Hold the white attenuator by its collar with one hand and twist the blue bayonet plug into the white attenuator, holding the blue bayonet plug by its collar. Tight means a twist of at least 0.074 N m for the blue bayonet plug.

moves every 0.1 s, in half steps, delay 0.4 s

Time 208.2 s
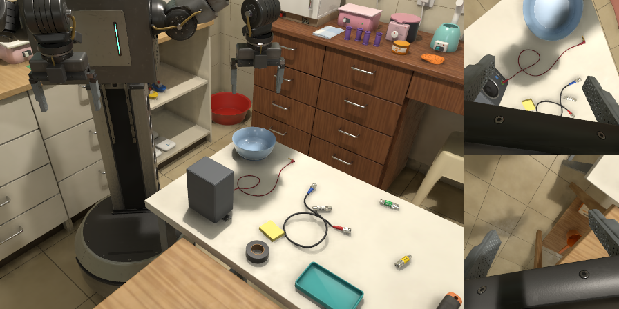C537 R405617449500600500600500508110e346536467 L516625489500600500600500508110e538541546

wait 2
L505500497497496500500
L516500493495488503500
L529502487491480505500
L540502483486474507500e520530529
L549506481484468507500e522538536
L561510480481462510500e527550540
L569518476481456513500
L577528475482452516500
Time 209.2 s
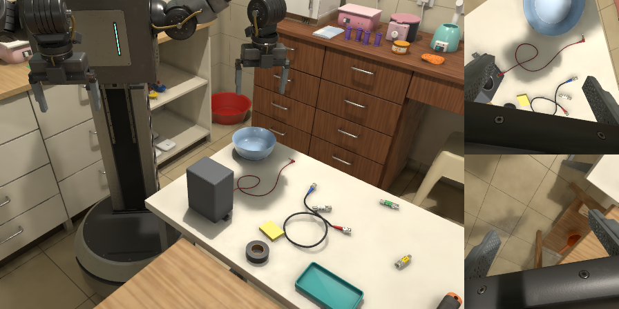C537 R405617448500600500600500508110e346536467 L520625488498600496599503517110e540544548

L580540475483448517500
R500500500 L581552474486448517500e530590520
L577564470489446520500e529600506
L568574465492448519500e526604490
L557584459495450519500e522604477
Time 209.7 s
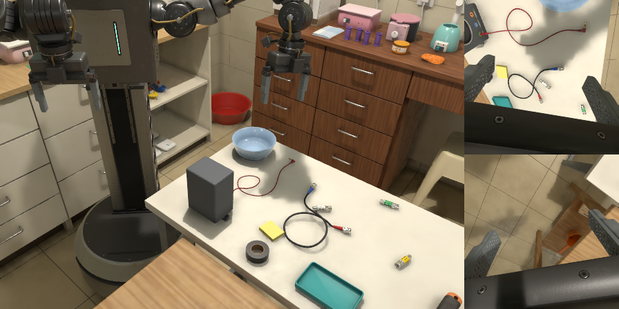C537 R405617449500600500600500508110e346536467 L536630482491597479586518548110e547557557

L548592454499454517500e516596459
L536594447503458515500e513590443
L525590441507464511500e506584433
Re500500500 L514582436509468508500e499570422
L506572435509472505500e496554417
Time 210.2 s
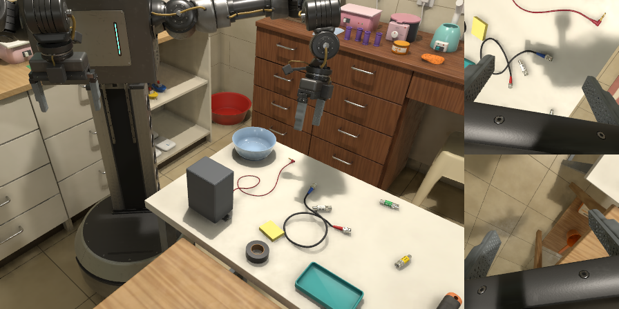C537 R405617449500600500600500508110e346536467 L553647474487593467554535577110e553581558

L503556430510476500500e490538411
L502546434511480496500e486526413
L502530437511482493500e482514421
L502520444509484492500e482508428
L502510450508488491500e482498434
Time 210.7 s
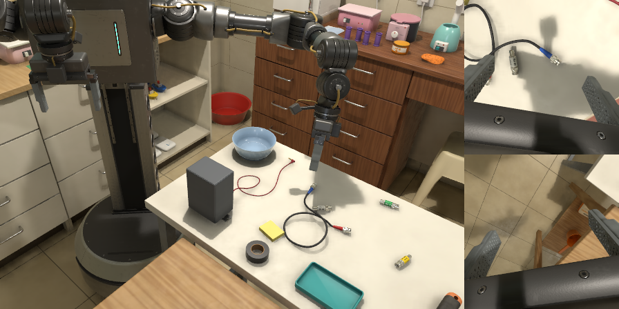C537 R405617448500600500600500508110e346536467 L557667459487594469527533590110e554600541

L504502457506490489500e483490445
L506496464503492490500
L506494474502494491500
L503496484502496494500
hold
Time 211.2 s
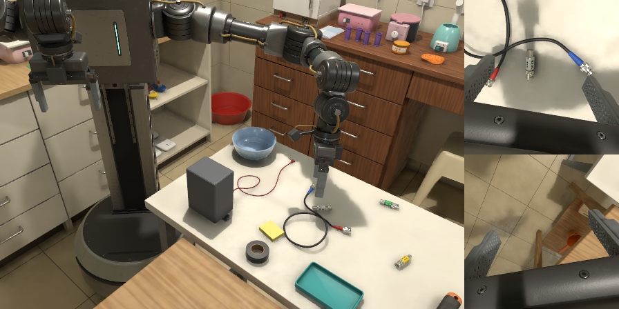C537 R405617448500600500600500508110e346536467 L558673445496597476516525596110e550604522

hold
hold
L501502498507494501460
L502508494519490502460e474484440
L500518490530484504460e453470399
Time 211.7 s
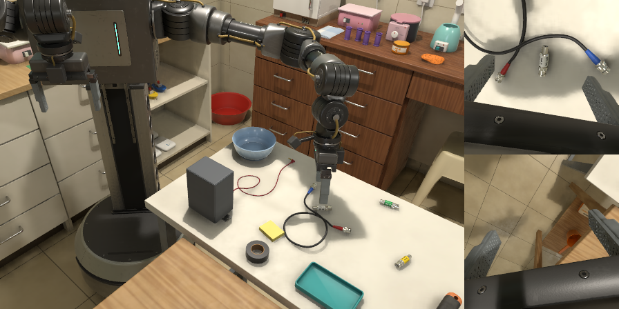C537 R405617448500600500600500508110e346536467 L559672440502597478514522597110e548602514

L502522488533480504460e436462386
L502526491524484502460e444478405
L504528495513492500460e462498443
L502536501506498499463e481510476
L503538503e489518491
L500532500e495518496
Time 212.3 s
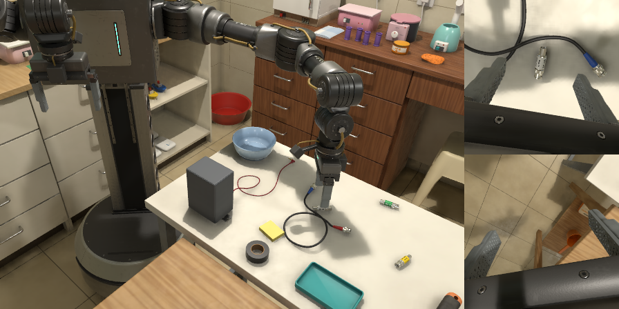C537 R405617449500600500600500508110e346536467 L559676439500600494504506600077e540598499

L498528499
L498522499
L500512500498500499474
hold
hold
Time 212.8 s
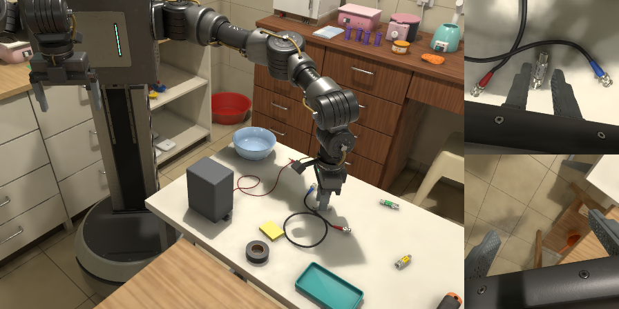C537 R406617449500600500600500508110e346536468 L560683439500600500500500600026e534600491

hold
hold
hold
R506500499500502497460 L500486500
R516502500502508491460e494500498 L500470500
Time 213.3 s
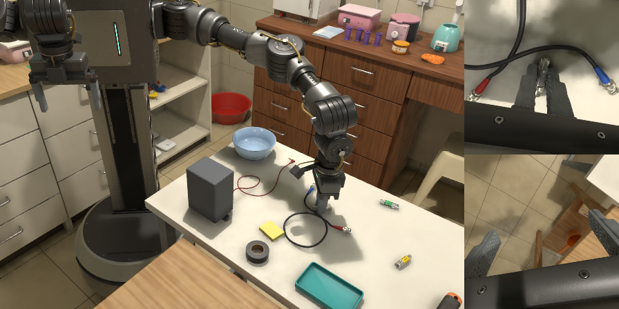C537 R405617449500600500600500508110e346536467 L560686438501600500500500600013e534601491

R540508502508520478460e483514486 L497442500
R566516502514534465460e468540463 L494424501500504500500e506450508
R600524502520550444460 L489412501500514500500e505434512
R627528500523562431467 L482416500500526503500e507434514
R645530500528572422500 L470436502499544504500e509440520
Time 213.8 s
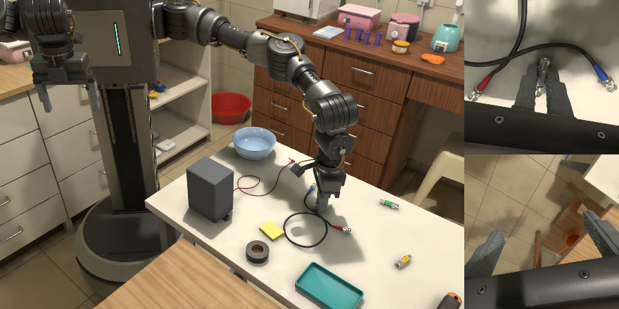C537 R406617448501600500600499507099e345536467 L560685438501600500500500600013e535600491

R651530502529574418500 L459458503498562506500e509448523
R655530503530576416500e496680442 L447472508495582506500
R650528504529574418500 L437472508492596506500
R651528502529574418500 L427468507489610507500e513462531
R642526503526570421500 L421466505488616505500e508462528
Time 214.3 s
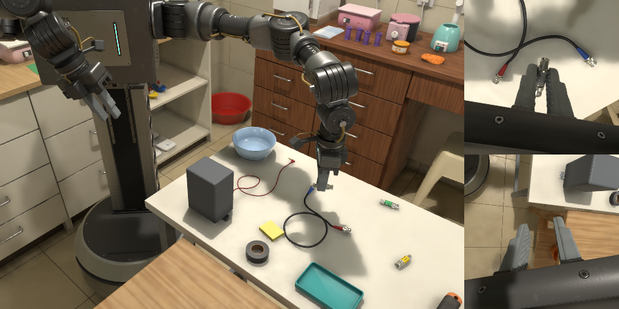C537 R428622449541591506588463469030e337555454 L557667438500600499512501599013e537586495

R621526504523562431500 L417464507486622504500e507466526
R591520502518550447500 L417464507483622504500e505472522
R556512502509534466500 L418462508482622503500
R528506500505520481500 L418462508480622502500
R510502500 L417462507476622501500
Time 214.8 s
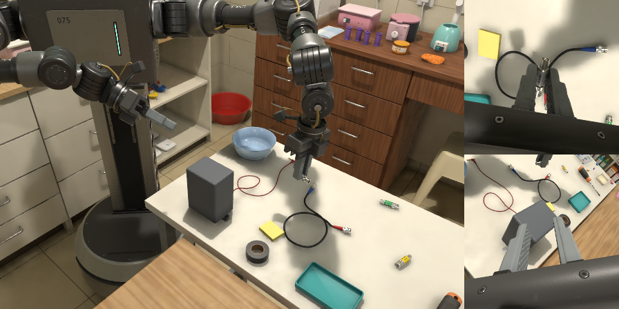C537 R468630449588542478508441420030e345599446 L541658440492600495583509555013e540577503

L415464506474622500500
L417466507473620498500
L418464505471620497500
L422466506470614499500
L427466504470606496500e496480505
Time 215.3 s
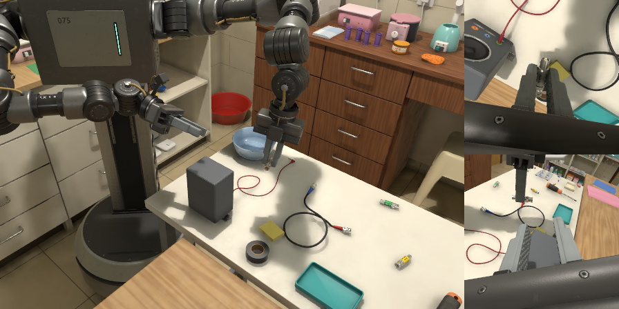C537 R482633449588521458472451417030e358619452 L521649442484598491588511455013e541571507

L435472506471594497500e495480503
L445476504475578495500
L458482504481560498500
L470486502486542499500
L483492502493524499500
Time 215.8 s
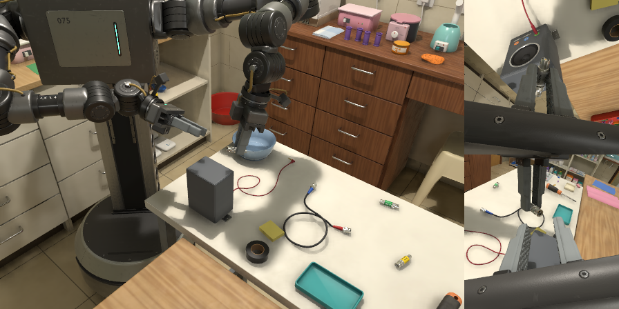C537 R482633449588521458472451417030e358619452 L502641443475596487511490401013e541567509

L492496501496512499500
hold
L499498502499502502500
hold
L500500500500500500500
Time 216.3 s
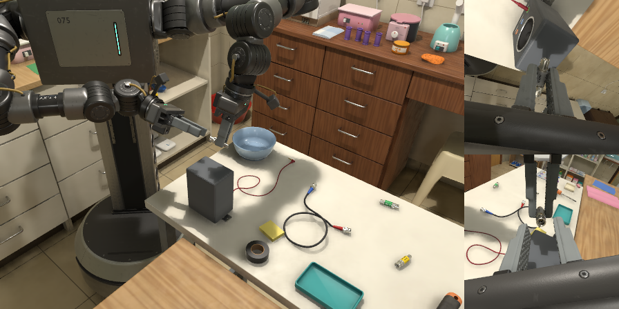C537 R482633449588521458472451417030e358619452 L492637444471595485465476410013e540565509

hold
R500502500
R504504498
R512506495500500497500
R520508491
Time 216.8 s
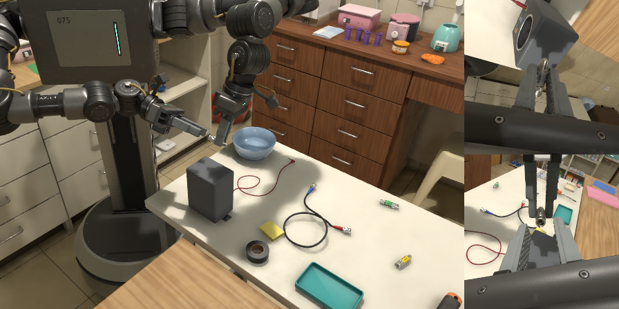C537 R482633449588521458472451417030e358619452 L492637444471594485463475411013e540565510

R527510489
R527506489
R524504489
R516502493
R509502495
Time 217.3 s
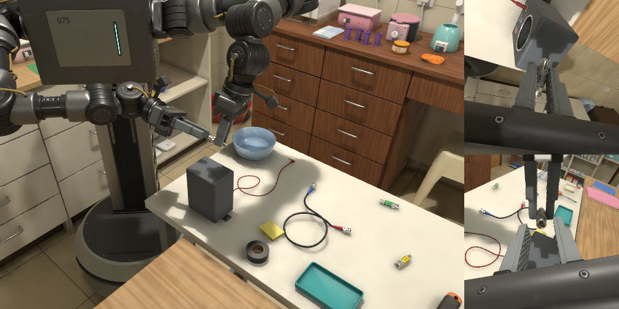C537 R484634448588520458471452417030e360620453 L492637444471595485463475411013e540565509

hold
hold
hold
R499500502500500500470
hold
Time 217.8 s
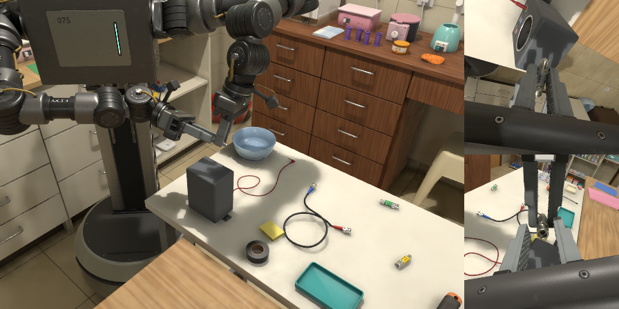C537 R489635446588520458471452417030e364620455 L492637444471595485463475411013e540565509

hold
hold
hold
hold
hold
hold
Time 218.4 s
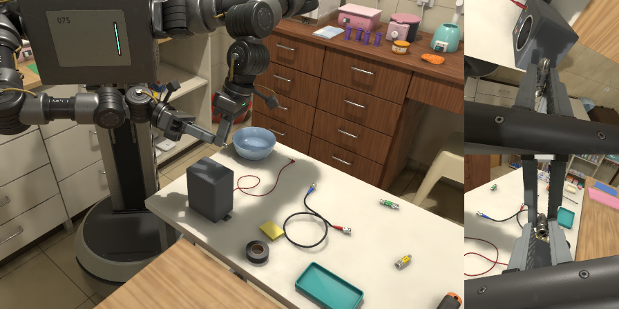C537 R489635446588520458471452417018e364620455 L492637444471595485463475411013e540565509

L500498500500500500521
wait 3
R500498500
hold
L504496498
L515490497
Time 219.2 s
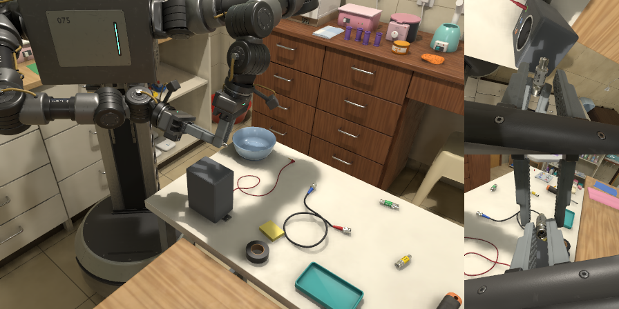C537 R489636446588520458471451417013e364620455 L492637444471595485463475411034e540565509

L535484495498504499500
L552486496497512500500
L568502502496530499500
L582530513491552495500
L596554525488574490500e510512513
L611570532486592489500
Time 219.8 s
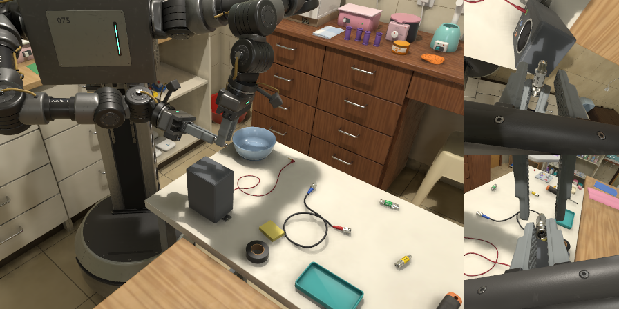C537 R489635446588520458471452417013e364620455 L495635443471595485462475411034e540564510

L621574532486602483500
L626580536485606480500e505530488
L626578536486606476500e508540491
L627580537489606473500e509544495
L620578534488600470500e512544502
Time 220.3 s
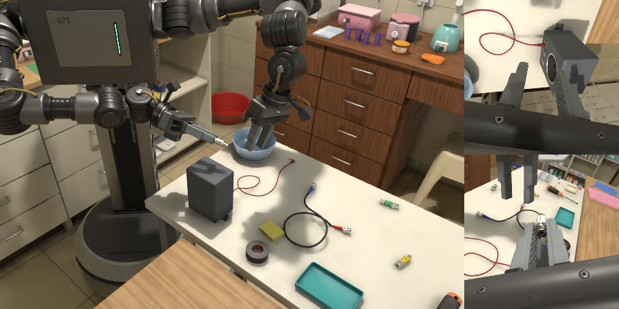C537 R489635446588520458471452417013e364620455 L516643447470595492425471440034e543567514

L610580530490590471500e515548510
L586570524492570475500e516548515
L559554517494548482500e513542513
L532534508497526487500e508530509
L513516503498512493500
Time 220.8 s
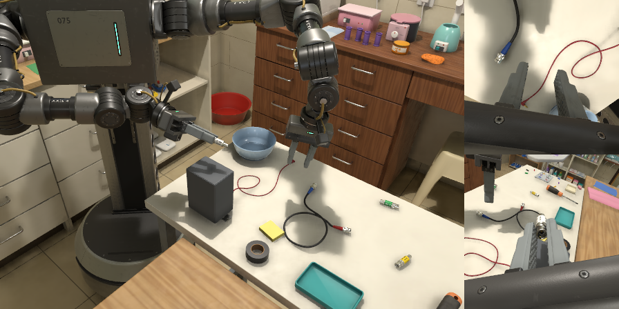C537 R489635446588520458471452417013e364620455 L547662455487599502404487523034e545576512

L501504498
hold
hold
hold
L497506500500500500492
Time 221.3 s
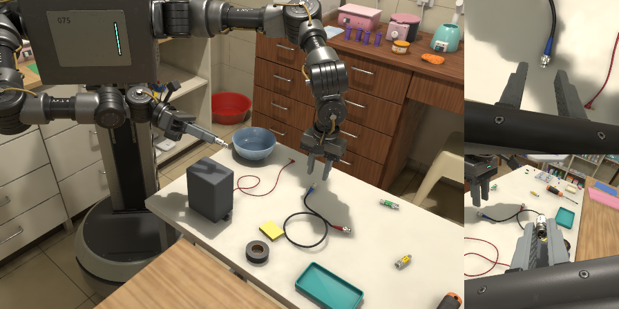C537 R489635446588520458471452417013e364620455 L560674459500600501418500558034e547584515

L495512503
L493526505
L495538506499498502500
L498546506e501528498
L497544503e501530498
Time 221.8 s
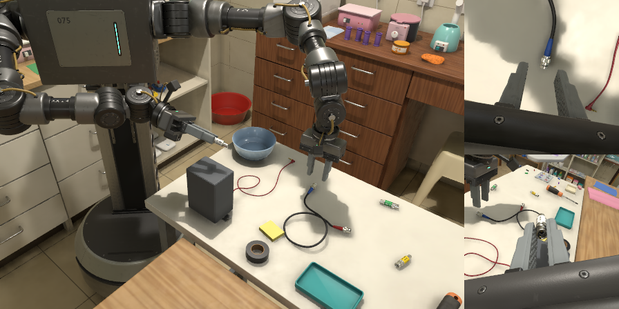C537 R489635446588520458471452417013e364620455 L560675459501600500419501558034e548585515

L499534502500500500500
L499522502
hold
hold
L498500499
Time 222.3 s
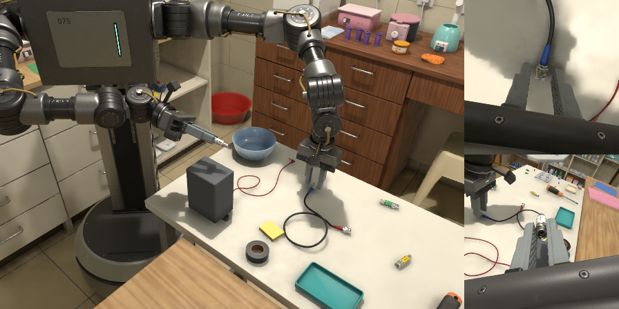C537 R489635446588520458471452417013e364620455 L559685460500600500418500557026e548590515

L498500499500500500474
hold
L500498500
hold
hold
hold
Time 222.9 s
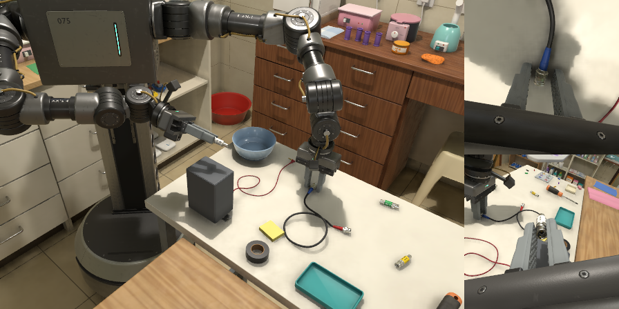C537 R489635446588520458471452417013e364620455 L559687460500600500418500557026e548591514

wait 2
L500482500
L500458500
R499500502504500498500 L498416499
R497498500508502496500 L494384501500496500500
R497498500518504491500 L484360494503486500500e493436502
